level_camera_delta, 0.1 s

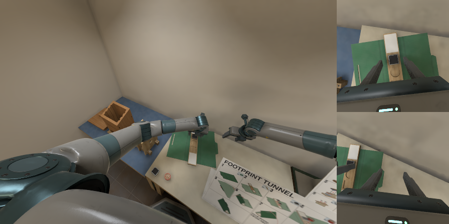R 433 694 420, 2 94 34, 97 7 -24, 76. L 207 755 484, 7 95 29, 97 0 -23, 76. Base. Camera 811, 0 72 70, 100 0 0

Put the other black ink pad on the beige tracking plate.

R500500500 L463479467496506502500 B500500500
